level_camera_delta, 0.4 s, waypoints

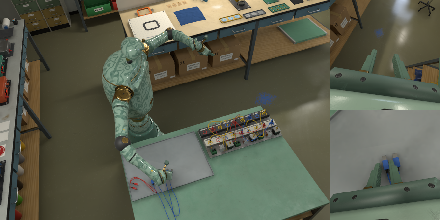R -140 1601 811, 13 80 58, 97 1 -22, 21. L 237 1379 1703, 64 69 32, 43 2 -90, 40. Base. Camera 1640, -7 77 64, 100 9 0

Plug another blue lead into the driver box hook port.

R500521500500499499500 L500500500 B500500500
